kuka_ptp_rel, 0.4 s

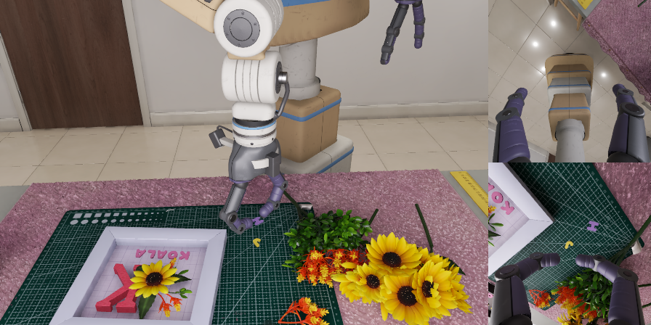R joints 99 73 -124 103 -63 -4 30, 302 -483 796, 0 0 -100, 1 100 0, 20, tips 0 -21 129, 0 16 129. L joints 117 -12 -100 99 -70 23 -68, 284 -12 963, 0 0 -100, 0 -100 0, 126, tips 0 75 146, 0 -74 147. Torso joints 485. Camera 649 -847 1198, -62 61 -50, 71 70 -3

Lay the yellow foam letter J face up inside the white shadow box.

R: PTP_REL {A1 -1.71, A2 -0.46, A3 -0.20, A4 -0.73, A5 1.76, A6 -0.40, A7 0.69}
R: GRIP(22.6)
R: SET_thumb({thumb_x 0.0, thumb_y 1.0, thumb_z 1.4})
R: SET_index({index_x 0.0, index_y 3.2, index_z 1.4})
